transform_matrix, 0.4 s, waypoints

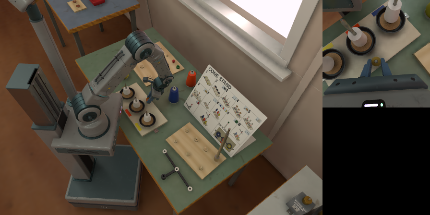R 317 260 46, -43 -3 -90, -8 100 0, 26. Base. Camera 444 -636 1236, -4 58 -82, 100 6 0
matrix: -0.897 -0.083 -0.435 0.317 -0.076 0.997 -0.035 0.260 0.436 0.002 -0.900 0.046; gripper: 0.026
base: 0.000 0.000 0.000

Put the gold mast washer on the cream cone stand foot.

matrix: -0.898 -0.081 -0.433 0.317 -0.074 0.997 -0.033 0.260 0.435 0.002 -0.901 0.036; gripper: 0.019
